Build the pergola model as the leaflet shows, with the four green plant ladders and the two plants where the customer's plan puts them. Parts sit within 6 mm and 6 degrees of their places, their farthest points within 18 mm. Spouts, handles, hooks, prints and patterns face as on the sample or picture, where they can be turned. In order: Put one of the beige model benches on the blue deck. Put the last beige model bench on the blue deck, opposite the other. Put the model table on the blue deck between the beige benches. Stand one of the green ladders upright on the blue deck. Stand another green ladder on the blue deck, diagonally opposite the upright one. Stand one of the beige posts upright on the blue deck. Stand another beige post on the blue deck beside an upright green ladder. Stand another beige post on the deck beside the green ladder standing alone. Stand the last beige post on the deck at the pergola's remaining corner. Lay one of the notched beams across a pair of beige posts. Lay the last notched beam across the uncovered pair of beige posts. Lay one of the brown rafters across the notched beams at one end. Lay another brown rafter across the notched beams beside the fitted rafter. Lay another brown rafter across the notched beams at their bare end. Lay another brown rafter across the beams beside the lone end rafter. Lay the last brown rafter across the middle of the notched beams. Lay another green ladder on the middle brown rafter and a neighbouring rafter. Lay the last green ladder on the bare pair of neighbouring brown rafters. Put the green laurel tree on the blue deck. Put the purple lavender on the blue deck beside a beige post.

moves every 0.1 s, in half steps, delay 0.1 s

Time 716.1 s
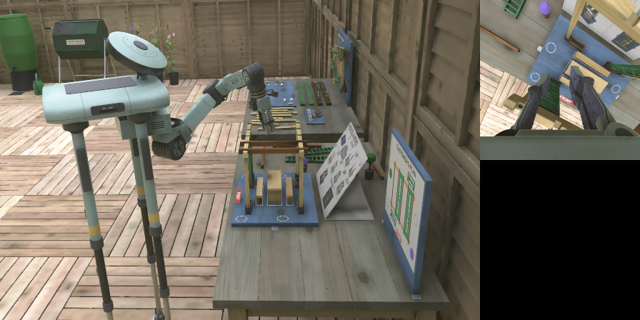C523 R521672735521597511549499413036e465647796

R496550588502466501500e441512542
R495550585500468500500e432498535
R495550589501468498500
R496550588500468500500
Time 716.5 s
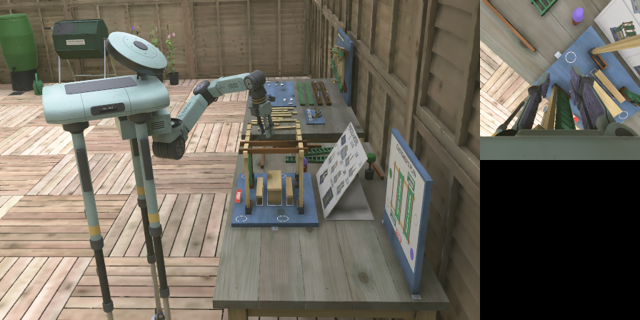C523 R520684754517597516569500428036e452651806

R497550586500468500500
R496552588502466501500
R495548585502468501500
R496550588500468500500
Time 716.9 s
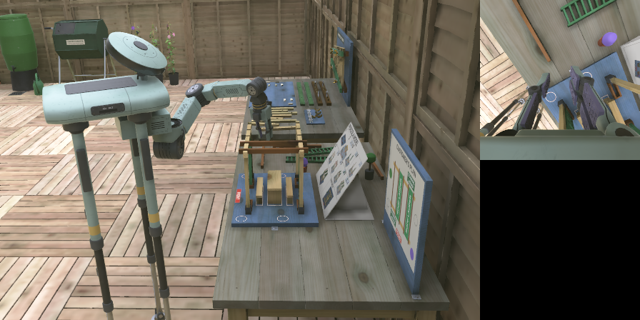C523 R519695774512597520585500448036e442656812

R496550588501468498500
R495550585503468499500e474532517
R496552588502468501500e478530515
R497552586500468500500e477526512
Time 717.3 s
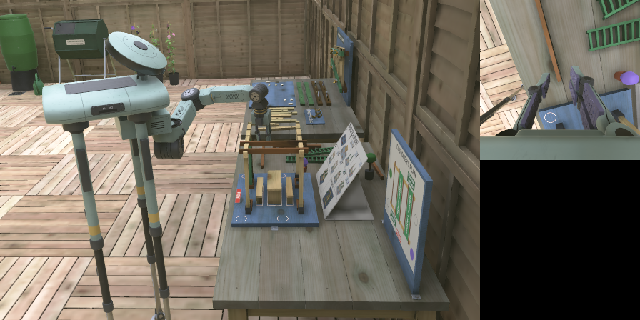C523 R518706793507597523595500470036e435662817

R495554585501468498500
R495552573501474498500
R498550559500484500500
R500540537502492501500
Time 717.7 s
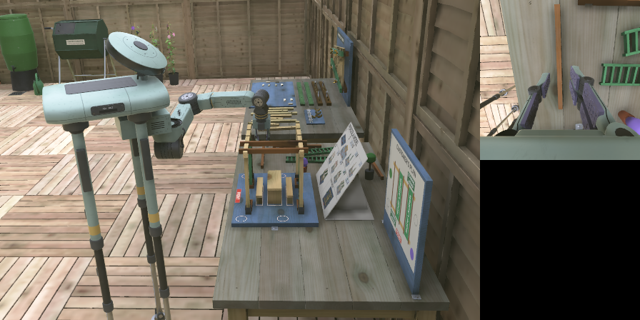C523 R518718811502597523600500491036e430668819

R498526515
R501512503501500498500
R500504500
R500502500
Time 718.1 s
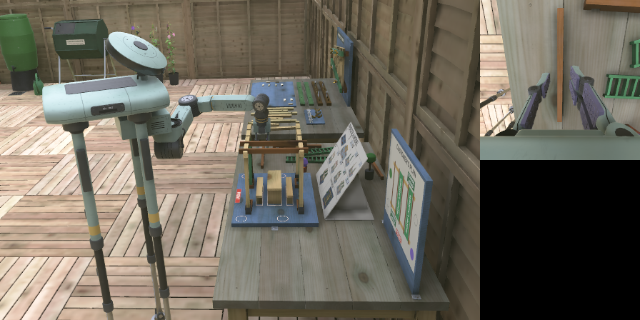C523 R518723814501597524600500494036e429671820

hold
hold
hold
R501512498
R501526498
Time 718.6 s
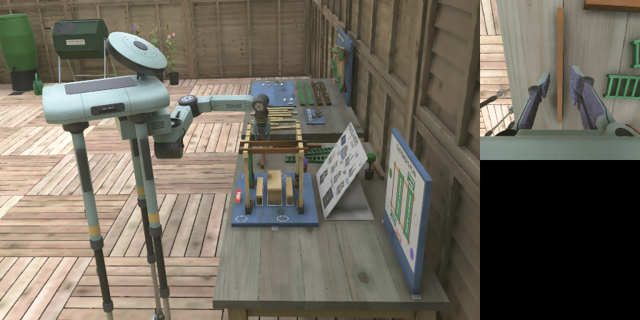C523 R518723814502597524600500494036e429671820

R500538500
R500544500
R500540500
R500524500500500500464
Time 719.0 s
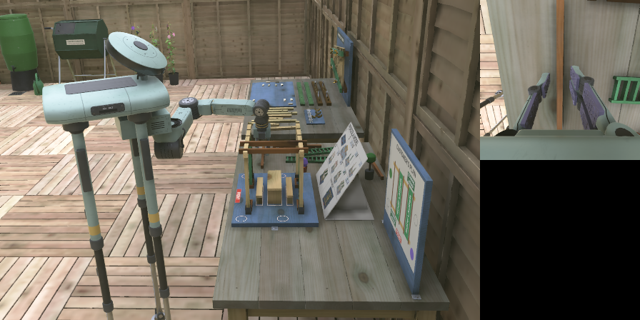C523 R518731814501597524600500494036e429675820

R500512500
R500506500
hold
hold
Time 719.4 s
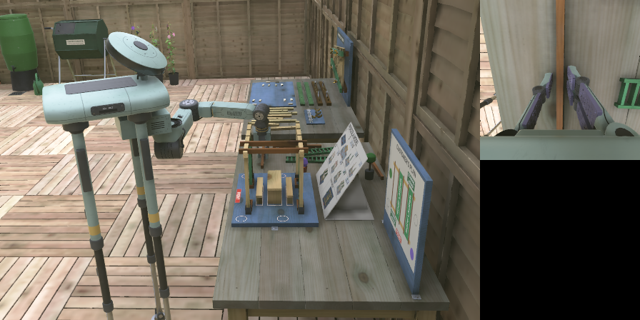C523 R518735814501597524600500494022e429676821

hold
R500486500
R499470497
R501450489500504500500
